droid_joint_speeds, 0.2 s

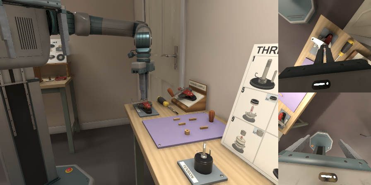R joints 99 20 -80 121 -76 97 -78, 442 -23 286, 0 0 -100, 0 -100 0, 128. L joints 82 71 -98 122 79 -78 -123, 463 395 62, 0 0 -100, -8 100 0, 9. Torso joints 700. Base. Camera 958 -209 289, -64 73 -26, 76 65 -4

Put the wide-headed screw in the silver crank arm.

[0.00, 0.00, 0.00, 0.00, 0.00, 0.00, 0.00, 0.00, 0.00, -0.01, 0.00, 0.01, -0.01, -0.01, -1.92, 1.00, 0.001, 0.000, 0.000, 0.00]
